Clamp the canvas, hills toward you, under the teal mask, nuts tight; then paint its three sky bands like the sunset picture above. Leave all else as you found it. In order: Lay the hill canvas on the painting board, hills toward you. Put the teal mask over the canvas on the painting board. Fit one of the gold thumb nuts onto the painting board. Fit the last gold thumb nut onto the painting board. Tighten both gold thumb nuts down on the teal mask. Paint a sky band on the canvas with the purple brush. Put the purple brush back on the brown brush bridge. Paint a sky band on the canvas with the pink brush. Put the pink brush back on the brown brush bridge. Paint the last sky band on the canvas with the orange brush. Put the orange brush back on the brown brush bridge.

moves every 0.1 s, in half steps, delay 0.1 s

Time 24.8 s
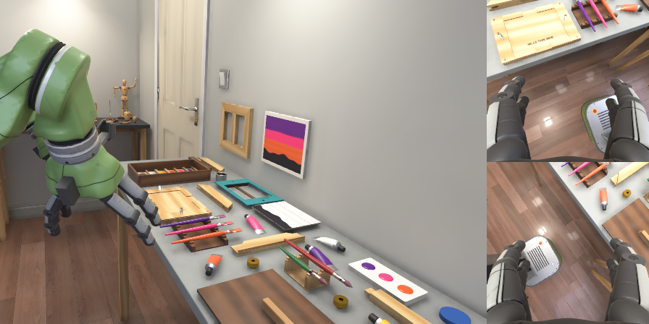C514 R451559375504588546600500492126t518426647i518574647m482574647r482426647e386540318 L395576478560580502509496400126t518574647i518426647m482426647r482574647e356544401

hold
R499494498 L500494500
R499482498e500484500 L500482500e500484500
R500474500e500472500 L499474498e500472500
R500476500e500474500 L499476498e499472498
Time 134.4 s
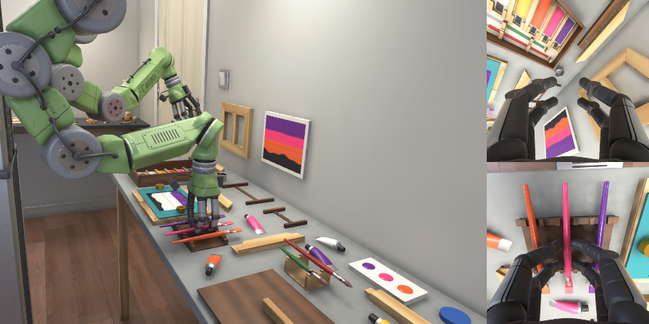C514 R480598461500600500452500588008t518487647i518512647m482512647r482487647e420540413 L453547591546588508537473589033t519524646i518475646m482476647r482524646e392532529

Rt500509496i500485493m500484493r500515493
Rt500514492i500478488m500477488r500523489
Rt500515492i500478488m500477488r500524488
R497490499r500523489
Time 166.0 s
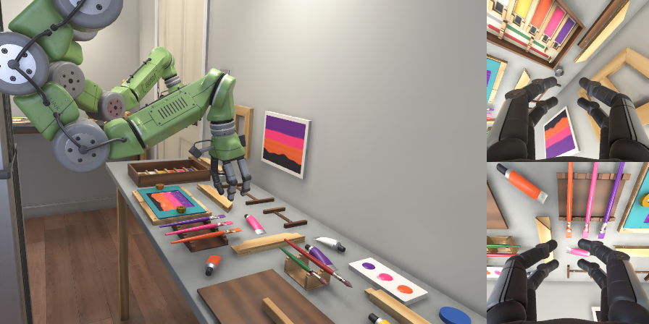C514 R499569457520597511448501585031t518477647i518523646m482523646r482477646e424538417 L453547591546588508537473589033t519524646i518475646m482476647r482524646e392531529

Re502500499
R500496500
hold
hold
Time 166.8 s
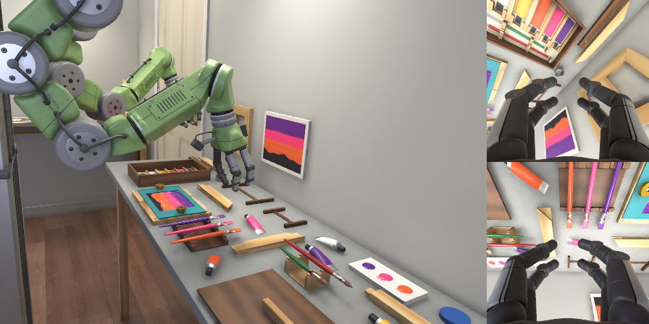C514 R500564458524596513448502585031t518477647i518523646m482523646r482477646e424537417 L453547591546588508537473589033t519524646i518475646m482476647r482524646e392531529

hold
hold
hold
hold
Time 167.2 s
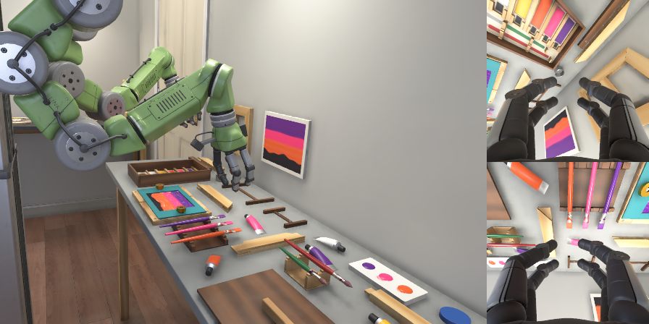C514 R500564458524596513448502585031t518477647i518523646m482523646r482477646e424537417 L453547591546588508537473589033t519524646i518475646m482476647r482524646e392531529

done
